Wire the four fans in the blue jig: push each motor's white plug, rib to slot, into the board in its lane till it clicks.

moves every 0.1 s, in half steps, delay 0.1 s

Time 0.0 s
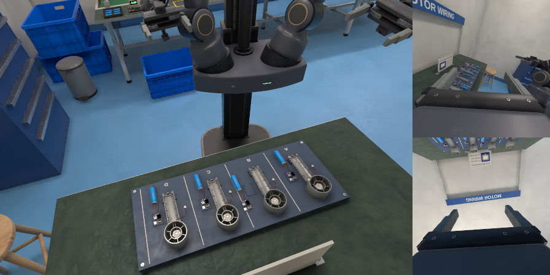C546 R467567420536507407593497535110e486500497 L594564399412507452452479585110e618504475

hold
B502504506
B508513521
L502500500 B515524538
B519533550
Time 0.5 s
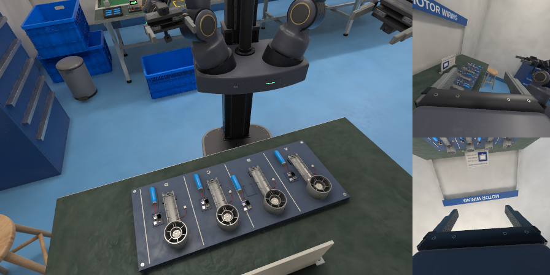C546 R473567415540507408592497539110e489500494 L600563400414507449448480583110e621504476

B520536555
R502498502 B518532550
B513523536
B506511517
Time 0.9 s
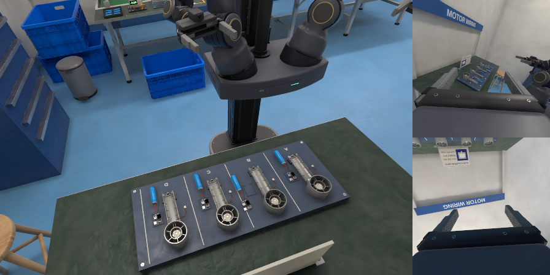C546 R505567399554507416584497554110e507500479 L632564405424507435436479574110e640504484

hold
hold
hold
hold
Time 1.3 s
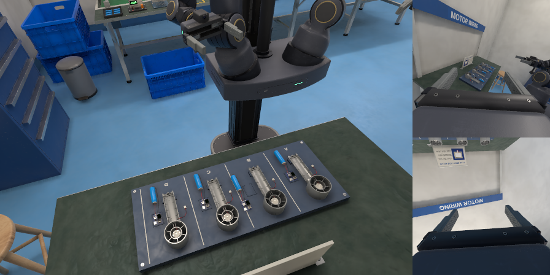C546 R504567399554507416584497554110e507500478 L632563406424507435435480573110e640504485

hold
hold
hold
R498502500 L498502500
R498514500e500514500 L498512500e500514500
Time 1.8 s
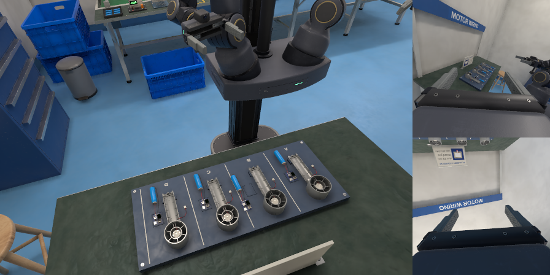C546 R505567399554507416584497554110e507500479 L633564406424507435435479573110e640504485

R500530500e502532502 L500530500e498532502
R500544502e498542498 L500544502e502542500
R498552502e487540489 L500550502e506544496
R498550500e489538489 L498548500e504544496
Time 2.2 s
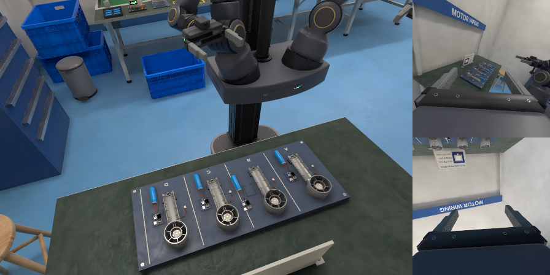C546 R505573399554507416584497554110e506505478 L633570406424507435435479573110e641510484

R500542500e496540496 L498542500e500542498
R500538502e504542504 L500538502e498540500
R498528502e519544517 L500526502e492536505
Re519528517 L498510500e491522507
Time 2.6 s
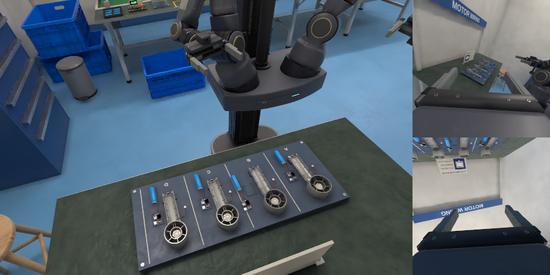C546 R505583399555507416584497554110e505514477 L633580406424507435435479573110e641519484

hold
hold
hold
R500500500
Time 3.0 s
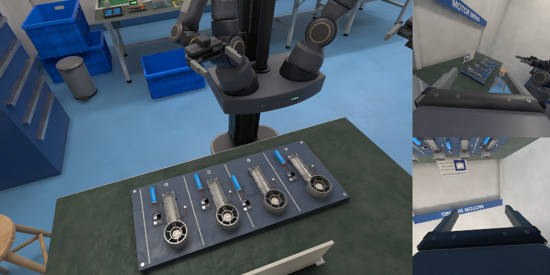C546 R505585399554507416584497554110e507518479 L632581406424507435435480573110e640522485

R500500500
hold
R498502498
R496502496500498498500
R492504493e475498492
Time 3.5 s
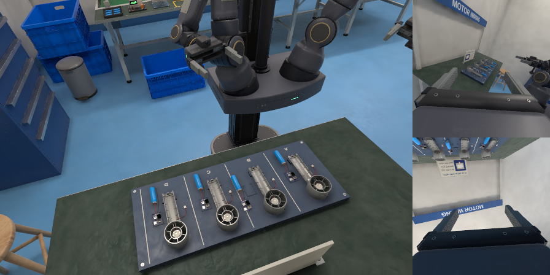C546 R505585399555507417583497555110e506518478 L633581406424507435435479573110e640522485

R491506491500496498500e469498492
R491508489e465500485
R491510485502496500500e463500479
R493514483502494500500e458498475
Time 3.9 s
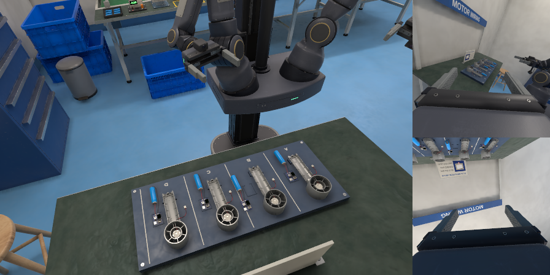C546 R503587396557506418582496557110e500518476 L632581406424507435435479573110e640522485

R493518481502492500500e452500466
R494524477504492500500e451502458
R496528474506492502500e456502452
R500532472506490504500e458502445
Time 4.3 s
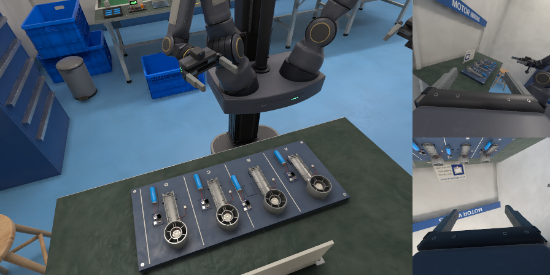C546 R502592391562510422578495562110e488518466 L632581406424507435435479573110e640522485

R504536470508488507500e465504437
R509544467507486511500e471506428
R513548465507484513500e480508422
R517550467507484517500e492508419
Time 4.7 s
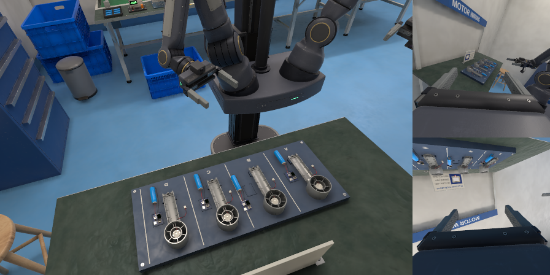C546 R503600385569517429572496569110e482519454 L632581406424507435435479573110e640522485

R523552468506482521500e506506416
R527554466506480525500e521508413
R531554466504478526500e538510419
R533554468502474530500e554510420
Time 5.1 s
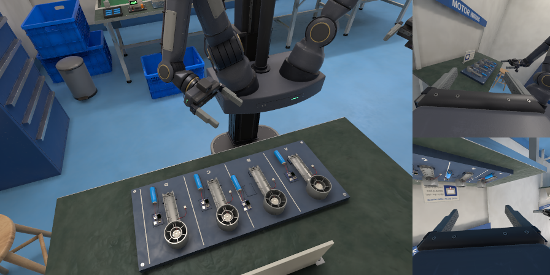C546 R508612377574532441561503579110e483520436 L632581405424507435435479573110e640522485

R535550469499474534500e567508431
R536544469495472538500e581508438
R537538467491470539500e594510449
R539532467489470541500e603512466
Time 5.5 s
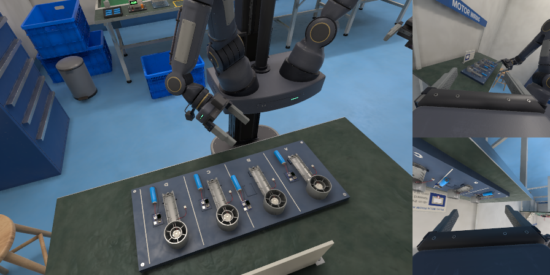C546 R516623369574551457540518590110e497523419 L632581405424507435435479573110e640522485

R543524465483468543500e612514478
R545516467477462544500e619518491
R544514471472454548500e624524503
R548512476470446552500e627530516
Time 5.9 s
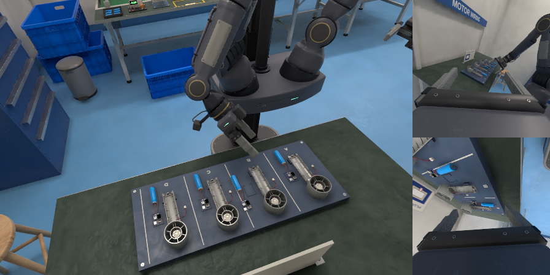C546 R526628361563570467504539592110e522526413 L632581405424507435435479573110e640522485

R546504479468442550500e620534527
R546498481466440548500e614538537
R550492482466442546500e605542546
R549486484468442546500e596544552
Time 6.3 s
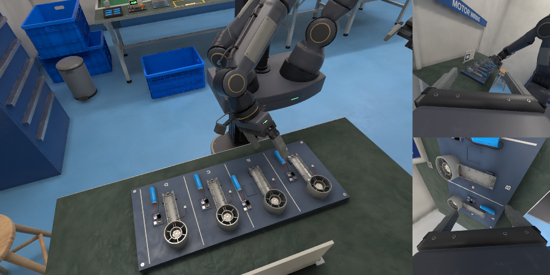C546 R536629356546584473449550570110e549533419 L633582405424507435435479573110e640522485

R549484488471442544500e586546555
R549484492473444540500e576548556
R547482494473448536500e564548555
R544480495475452534500e556546556
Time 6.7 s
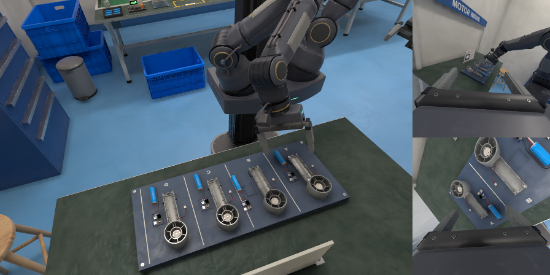C546 R549625353528591470409535523110e571546433 L633582405424507435435479573110e640522485

R544478497477454532500e548546554
R540480501482460529500e539540547
R536482503484466525500e531536542
R530484502484472521500e523532538
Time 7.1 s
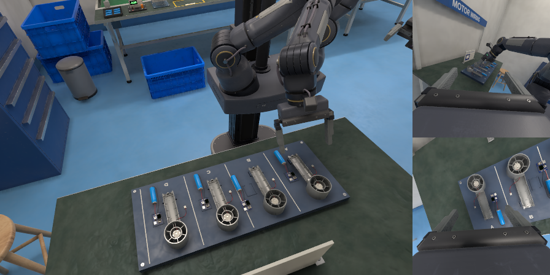C546 R557621352518592464402516492110e579553442 L633581406424507435435479573110e640522485

R526484502487476519500e517528533
R522488504491480515500e514522525
R516492503493486510500e509516517
R508494503496492504500e505508508
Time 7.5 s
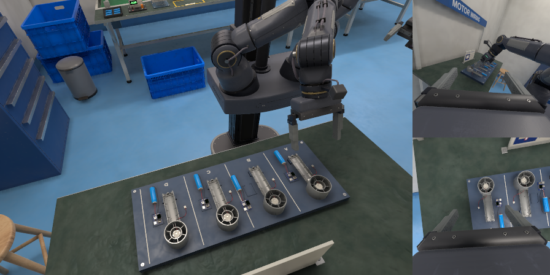C546 R563618353512590459403501474110e583559449 L633581406424507435435479573110e640522485

hold
R498498502500500500500
hold
hold
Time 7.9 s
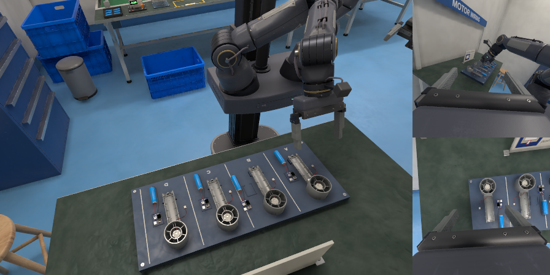C546 R564617353512590458404500472110e584560451 L633582406424507435435479573110e640522485

hold
hold
R496498502
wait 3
R502520498516500505460
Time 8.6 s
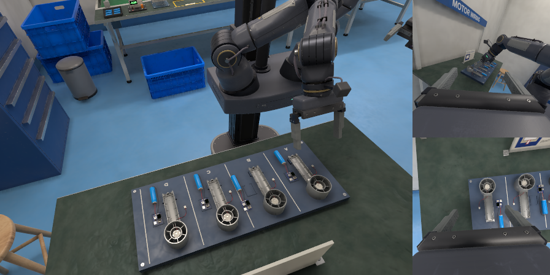C546 R564617353512590458404500472110e584560451 L633582405424507435435479573110e640522485

R507542492531498510460
R507552488537498511460
R507550492535500511500e497524430
R506550494535500511460e498532428
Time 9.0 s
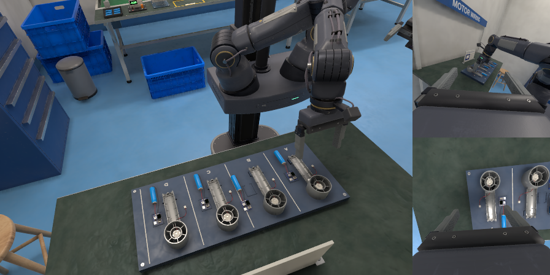C546 R565626351506598479404500471098e583562440 L633582405424507435435479573110e640522485

R506550494535498509460e494532427
R505544492529498508460
R500536494522500506460
R500524498514500503467
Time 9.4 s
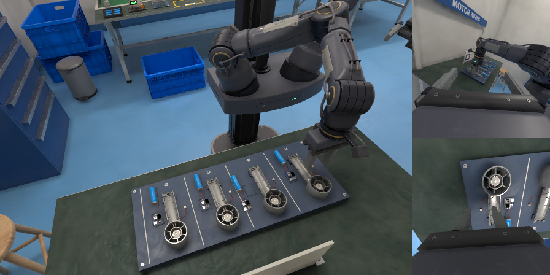C546 R567638349498600505404500471033e582570423 L633582405424507435435479573110e640522485

R498514498508500503500
R498506500
hold
hold
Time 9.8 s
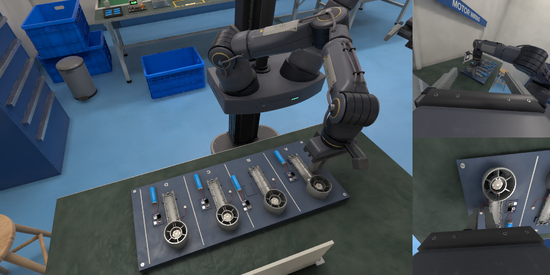C546 R567640349497600509404500471015e581571420 L633582406424507435435479573110e640522485

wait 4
R500506502
R500514502
R500512500
R498506500
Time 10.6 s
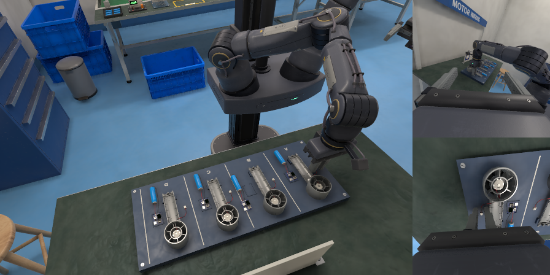C546 R567641349497600508404500471015e581572421 L633582405424507435435479573110e640522485

R498502502
hold
hold
R498500502500502498497
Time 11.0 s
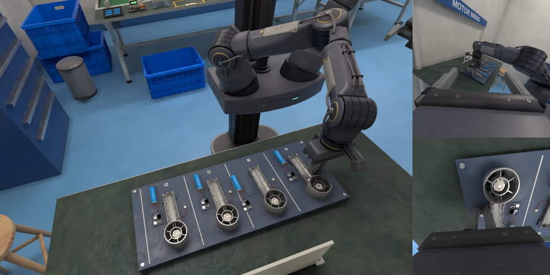C546 R567642349497600509404500471015e581572420 L633582405424507435435479573110e640522485

R498500502500502498496
R498500502500500500500
hold
hold
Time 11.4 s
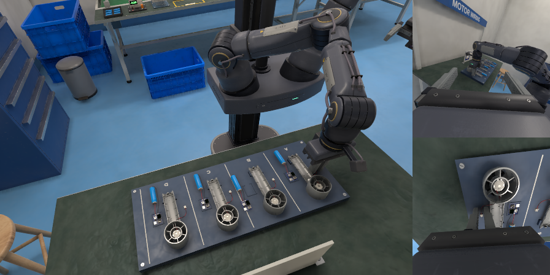C546 R567642349497600508404500471010e581572420 L633582405424507435435479573110e640522485

R498500502500500500497
hold
hold
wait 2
R498492502494500498500
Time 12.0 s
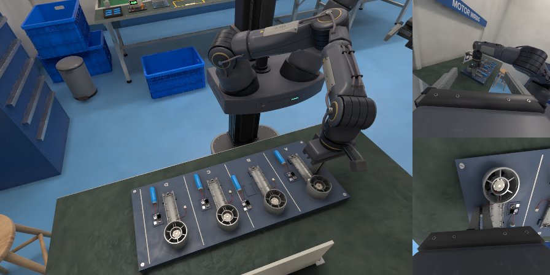C546 R567642349497600508404500471006e581572420 L633582405424507435435479573110e640522485

R496486504486500495500
R494484504477498492500e513492541
R492486501469498490500
R488488501465500489500
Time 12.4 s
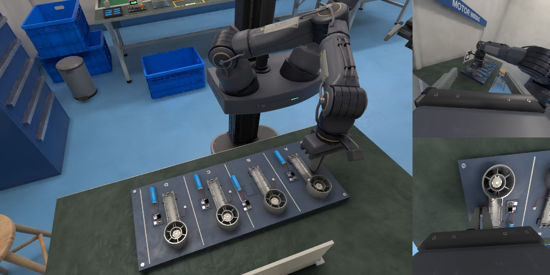C546 R567640349502600495404500471006e583570426 L633582405424507435435479573110e640522485

R484490501465500489500
R484492501465500489500e510494553
R484492503463500489500e510498553
R484494503465500489500e507498545
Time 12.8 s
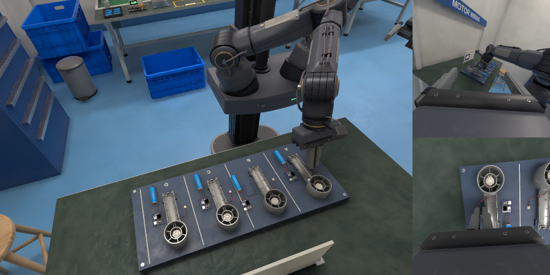C546 R564638349511593465404500470006e586567441 L633581405424507435435479573110e640522485

R482494503465500489500e505502539
R482496501465500489500e507508535
R482496499465502487500e510518527
R482496499467502487500e512534521
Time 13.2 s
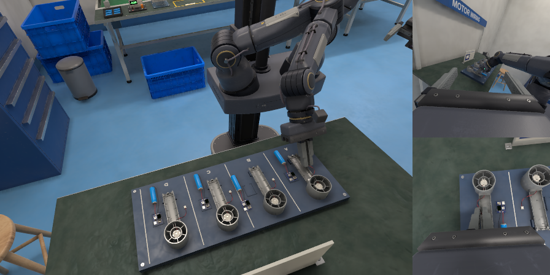C546 R560637349518579442404500471006e587569448 L633581406424507435435479573110e640522485

R478498496465500489500
R471496484465500489500
R464494473467500489500
R469496464479500492500
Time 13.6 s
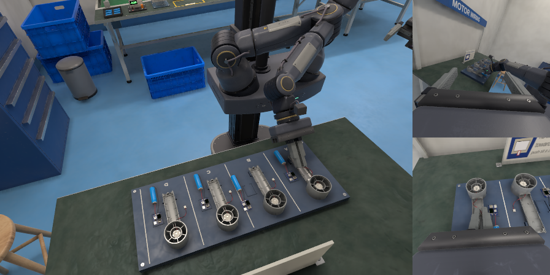C546 R554637346523560423404500471006e591582447 L633581406424507435435479573110e640522485

R481498462
R490500467498500498500
R498500478496500498500
R501500488
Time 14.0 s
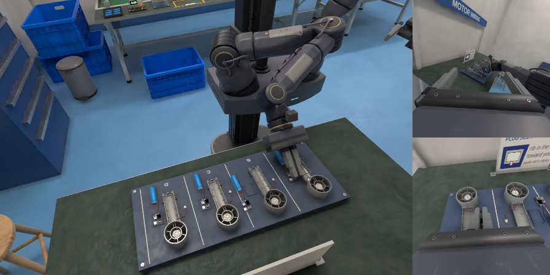C546 R552637339524556421404500471006e591585439 L633582405424507435435479573110e640522485

R500502496498500500500
R498500498498500500500
hold
hold
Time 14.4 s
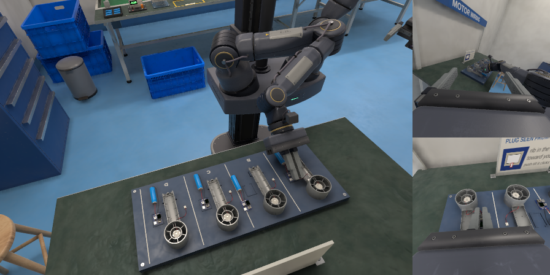C546 R552637338524555420404500471006e591586439 L633582406424507435435479573110e640522485

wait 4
R500504500
R500508498
R500508500
R498504504
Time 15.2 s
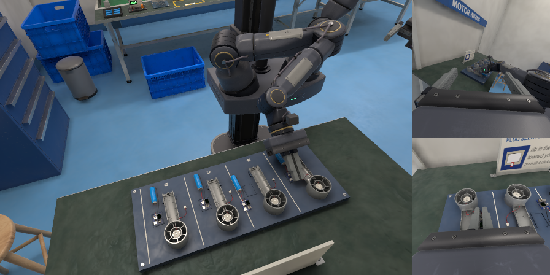C546 R552638338524555420404500471006e591587439 L633582405424507435435479573110e640522485

R498498506
R496498506504500500500
R498498504510500503500
R498498504516500505500
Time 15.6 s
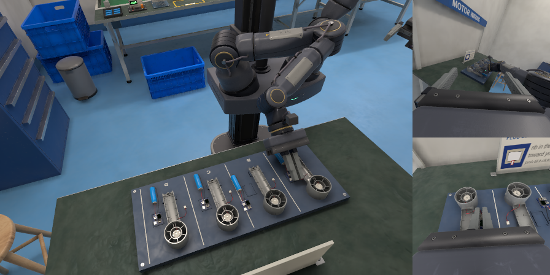C546 R552639339523558422404500471006e591585439 L633582406424507435435479573110e640522485

R498498504520500506500
R498500502524500506500
R498498500522500506500
R498496498520500506500
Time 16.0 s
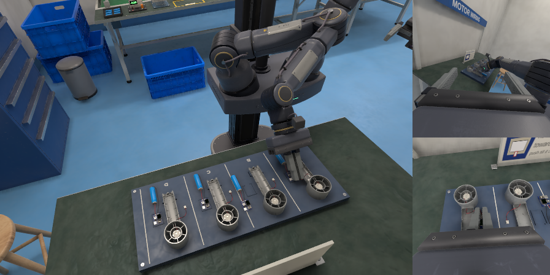C546 R552639339521570431404500471006e588577437 L633582405424507435435479573110e640522485

R498494500524498496500
R496490504529498486500
R493492508528498480500
R493496510520498479500
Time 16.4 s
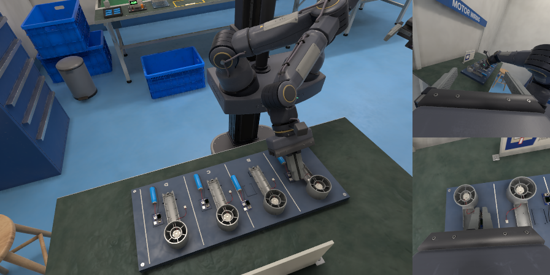C546 R551637339528581448405514471006e581564428 L633582405424507435435479573110e640522485

R496498506509500487500
R498498504
hold
hold
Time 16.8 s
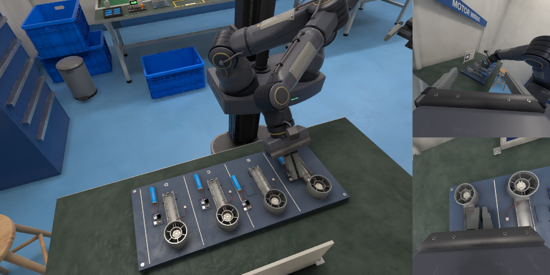C546 R551637340532581451406521472006e578561425 L633582405424507435435479573110e640522485

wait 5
R498502502496500496497
R496506502495500492500
R496506502
R496502500498500498504
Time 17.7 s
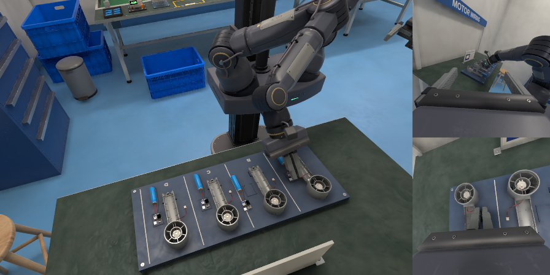C546 R551638340535579450407523471006e578561424 L633582406424507435435479573110e640522485

R498500500
R496500500
R496500498
R496500498498502500500
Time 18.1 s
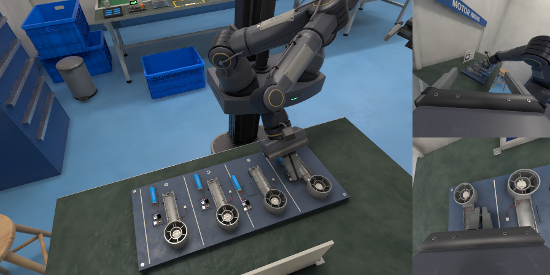C546 R551638340536578449407523471005e578561423 L633582406424507435435479573110e640522485

R498500500490502503500e515516513
R498500502481504507500
R498500504475504508500
R498500506471504510500
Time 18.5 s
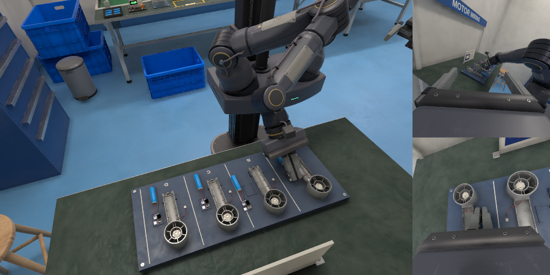C546 R551639340533575443406519471005e581564426 L633581405424507435435479573110e640522485

R498502504469504510500
R498500504473502508500
R498500504484500505500
hold
